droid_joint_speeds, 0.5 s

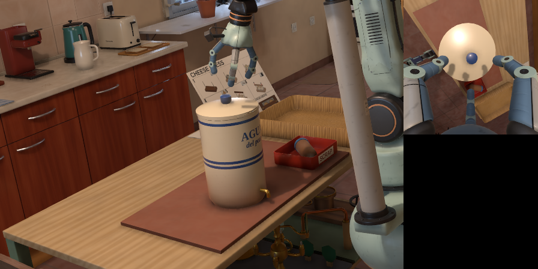R joints -6 -8 105 3 59 53, 421 59 390, 26 9 -96, 65 -75 10, 93, tips 0 -54 147, 47 27 147, -48 27 147. Torso joints 270. Base. Camera -758 1313 814, 69 -65 -32, -71 -69 -13

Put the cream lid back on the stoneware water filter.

[0.02, -0.09, -0.33, 0.00, 0.43, 0.01, 0.33, 0.000, 0.000, 0.000, 0.000, 0.000, 0.000, 0.000, 0.000, 0.000, 0.000, 0.000, 0.000, 0.000]
